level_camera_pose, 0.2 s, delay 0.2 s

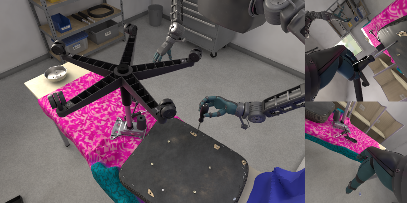R 71 886 1224, 0 100 0, -81 0 -59, 96, tips 15 -12 123, 21 106 124, 4 106 125, -13 107 122. L 225 753 676, -93 0 -38, 38 -3 -93, 25, tips 16 -26 124, 21 -65 125, 4 -65 125, -12 -64 122. Base. Camera 1023, 0 71 70, 100 0 0
R518722556500600500419500441096t500500500i500500500m500500500r500500500 L556688419407500462538497407025t500500500i500500500m500500500r500500500 B500500500

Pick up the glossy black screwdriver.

L555690421400501492508497400010t500471490i499516495m501509497r500505498
